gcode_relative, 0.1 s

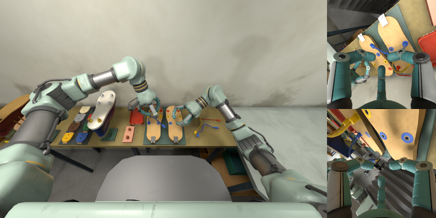R 436 -68 92, -35 76 -55, -80 -55 -24, 36, tips 0 -26 132, 23 13 132, -23 13 133. L 445 47 147, -19 -30 -94, 3 95 -31, 29, tips 0 23 132, 19 -11 132, -20 -11 133. Base. Head 0 49. Camera 105 0 581, 66 0 -75, 0 -100 0

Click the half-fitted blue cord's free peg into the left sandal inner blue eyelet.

T1 G91 G1 X0.0 Y0.0 Z0.0 A0.0 B0.0 C0.0 S36.8
T2 G91 G1 X0.0 Y0.0 Z0.0 A0.0 B0.0 C0.0 S29.2
